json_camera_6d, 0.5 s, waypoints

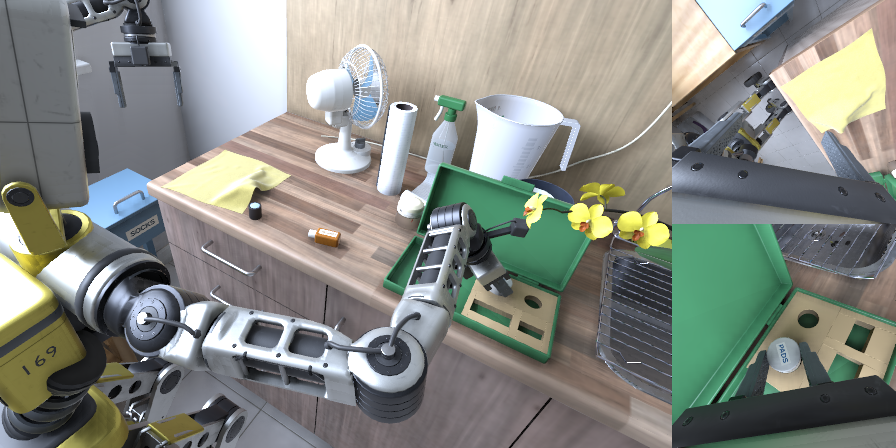R 319 111 762, 61 54 59, 18 63 -76, 43. L -418 -279 883, -1 91 41, 97 -10 24, 110. Base. Camera 573, 7 -78 -62
{"right": {"position": [0.319, 0.111, 0.762], "rotation": [0.774, -0.566, -0.282, 0.182, 0.626, -0.758], "gripper": 0.043}, "left": {"position": [-0.418, -0.279, 0.883], "rotation": [-0.255, -0.395, 0.883, 0.967, -0.096, 0.236], "gripper": 0.110}, "base": [0.000, 0.000, 0.000]}

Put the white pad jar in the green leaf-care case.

{"right": {"position": [0.319, 0.112, 0.763], "rotation": [0.776, -0.565, -0.281, 0.183, 0.628, -0.756], "gripper": 0.057}, "left": {"position": [-0.418, -0.279, 0.882], "rotation": [-0.255, -0.395, 0.883, 0.967, -0.096, 0.237], "gripper": 0.110}, "base": [-0.001, 0.000, 0.000]}
